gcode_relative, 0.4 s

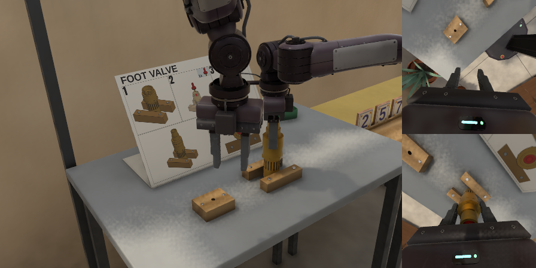R 402 -70 113, 0 0 -100, 39 -92 0, 51. L 383 193 188, 0 0 -100, -96 -27 0, 40. Base. Camera 92 746 552, 48 -76 -44, -86 -52 -5

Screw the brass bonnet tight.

T1 G91 G1 X0.0 Y0.0 Z0.0 A0.0 B0.0 C0.0 S71.9
